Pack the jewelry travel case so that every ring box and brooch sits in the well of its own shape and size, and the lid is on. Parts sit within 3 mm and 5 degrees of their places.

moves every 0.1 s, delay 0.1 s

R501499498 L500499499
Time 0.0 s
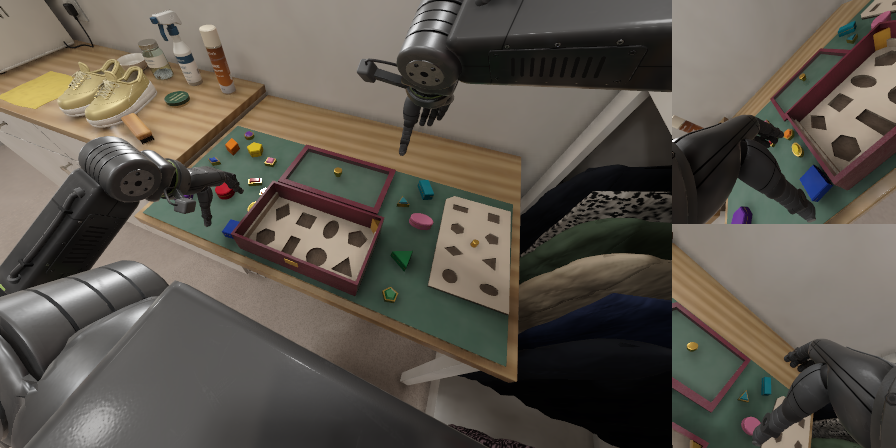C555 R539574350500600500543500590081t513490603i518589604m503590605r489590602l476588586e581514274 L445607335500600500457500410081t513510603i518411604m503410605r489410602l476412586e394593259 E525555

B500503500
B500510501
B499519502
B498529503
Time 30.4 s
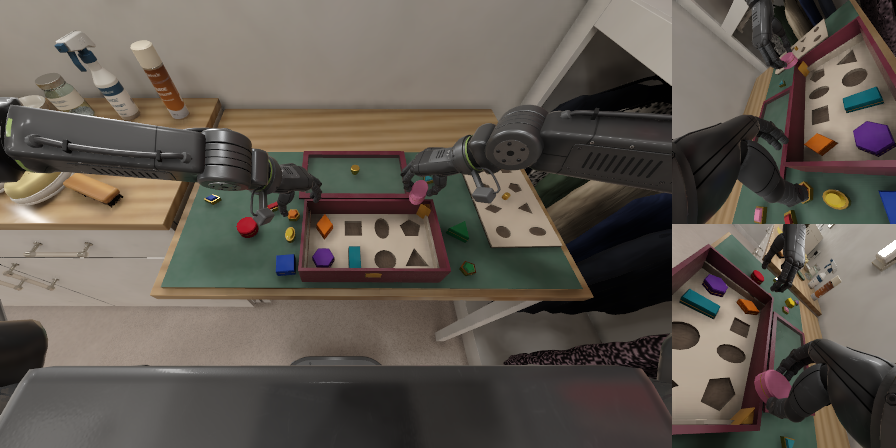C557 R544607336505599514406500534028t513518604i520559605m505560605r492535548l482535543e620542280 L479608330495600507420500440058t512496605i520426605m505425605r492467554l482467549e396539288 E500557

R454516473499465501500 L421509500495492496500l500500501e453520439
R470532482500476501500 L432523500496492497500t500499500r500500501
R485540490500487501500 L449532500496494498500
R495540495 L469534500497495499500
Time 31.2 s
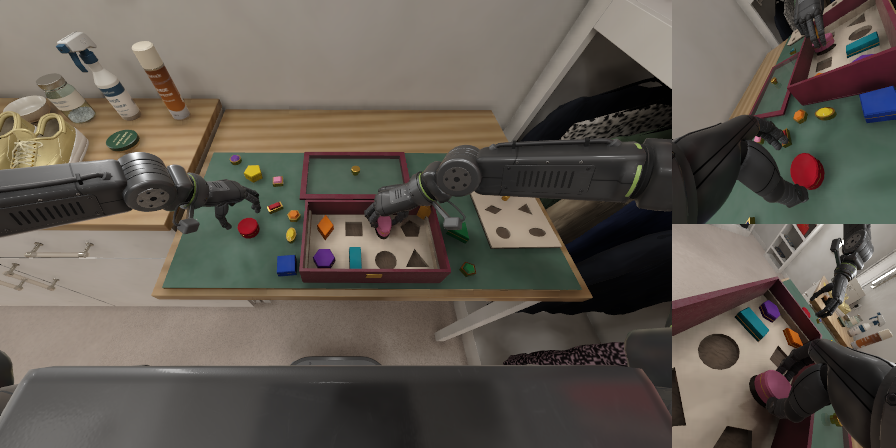C557 R532624328500599514400500500028t513518604i520559605m505560605r492535547l482535543e614551290 L452621329500600500428500431058t512496605i520426605m505425605r492467555l482467550e382549268 E500557

hold
hold
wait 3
L502499499
R501500499
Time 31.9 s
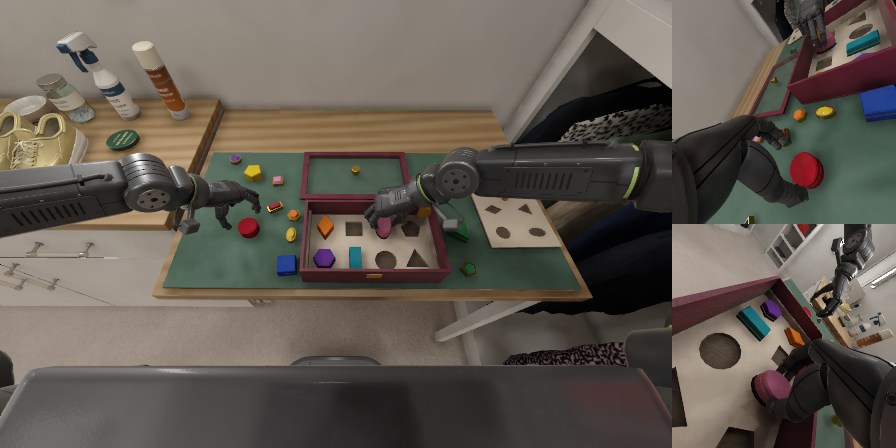C557 R532625328500599514400500500028t513518604i520559605m505560605r492535547l482535543e614551290 L452621330500600500428500431058t512496605i520426605m505425605r492467555l482467550e382549268 E500557

hold
hold
Rt500511498r500501499
hold
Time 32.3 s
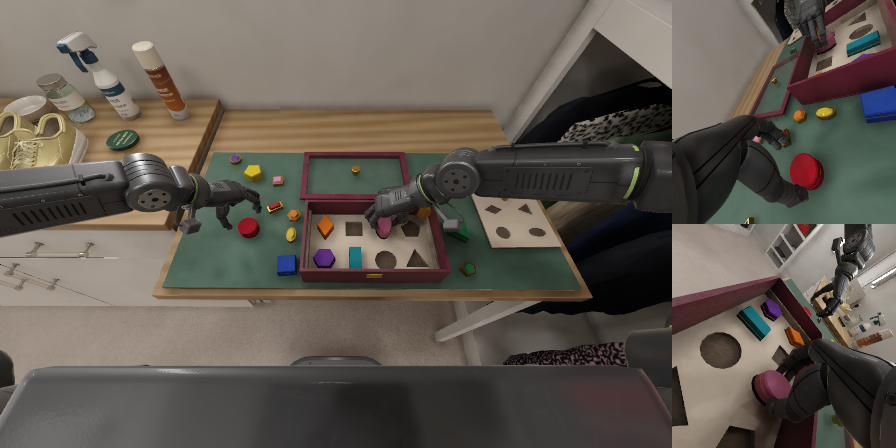C557 R532625328500599514400500500028t513518604i520559605m505560605r492536547l482535543e614551290 L452621330500600500428500431058t512496605i520426605m505425605r492467555l482467550e382549269 E500557

hold
R500500499 L500509498
R500502499500499501500 L500519498t500498500i500504500m500503500e501511504
R499503500 L500524499t500495500i500506500m500505500e501514506
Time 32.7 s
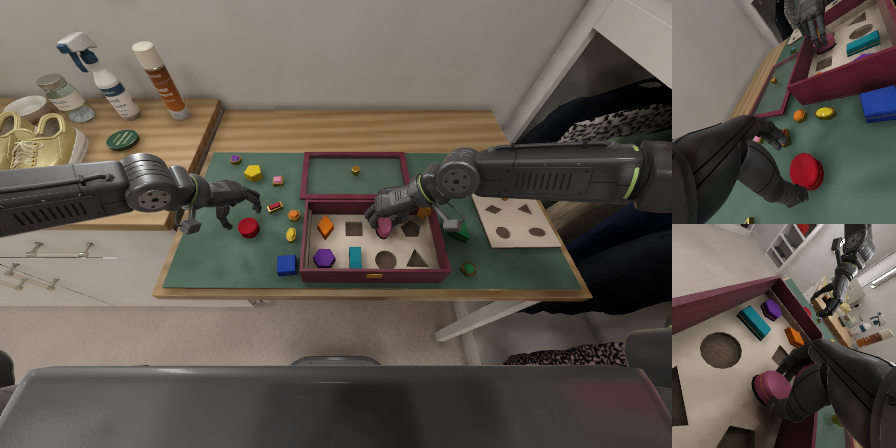C557 R532625329500599514400500500029t512518604i520559605m505560605r492536547l482535543e614551290 L452622330500600500428500431058t512496605i520426605m505426605r492467555l482467550e383551269 E500557

R500505500 L500522499i500506500m500505500e504511506
R500506499 L500515499t500496500i500505500m500505500e503506505
R500508499 Lt500496500i500505500m500505500e502504503
Lt500496500i500502500m500505500
